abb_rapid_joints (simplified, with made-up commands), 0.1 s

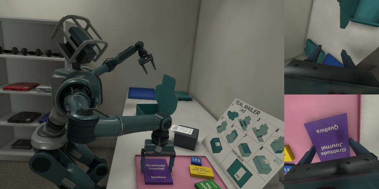R joints 116 85 -122 110 -90 84 -57, 371 -435 18, -1 0 -100, -99 16 1, 105. L joints 110 55 -72 85 82 -100 -60, 545 351 318, 50 2 -87, -87 -3 -50, 64. Torso joints 259. Base. Camera 128 -1064 502, 24 94 -25, 97 -23 7
T_ROB_R: MoveAbsJ [115.7,85.2,-122.3,109.6,-90.1,83.7,-57.2], v10, fine, tool0;
T_ROB_R: g_MoveTo 104.7;
T_ROB_L: MoveAbsJ [109.6,55.2,-71.9,85.3,82.4,-99.5,-59.7], v10, fine, tool0;
T_ROB_L: g_MoveTo 64.3;
Set_torso [258.7];
Set_base [0.0,0.0,0.0];

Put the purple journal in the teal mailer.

T_ROB_R: MoveAbsJ [118.5,83.9,-118.1,110.9,-87.0,89.9,-54.7], v200, fine, tool0;
T_ROB_R: g_MoveTo 99.8;
Set_base [0.0,0.1,0.0];
